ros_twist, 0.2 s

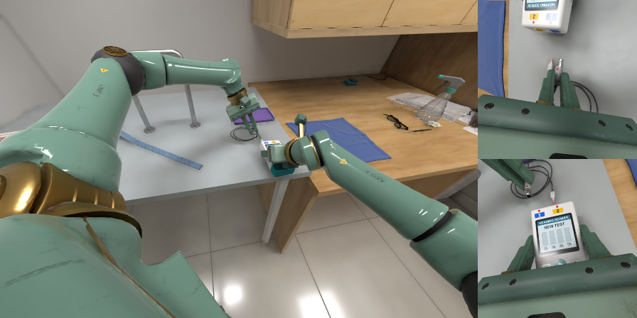R 582 255 46, 37 65 -66, 83 -55 -8, 70. L 616 381 61, 19 -41 -89, -71 57 -41, 11. Camera 198 57 420, 52 49 -70, 69 -72 0

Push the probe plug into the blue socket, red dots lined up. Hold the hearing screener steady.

right_twist: {linear: {x: 0.000, y: 0.000, z: 0.000}, angular: {x: 0.00, y: 0.00, z: 0.00}}
right_gripper: {position: 0.060}
left_twist: {linear: {x: -0.002, y: -0.080, z: -0.014}, angular: {x: -0.06, y: -0.12, z: 0.20}}
left_gripper: {position: 0.000}
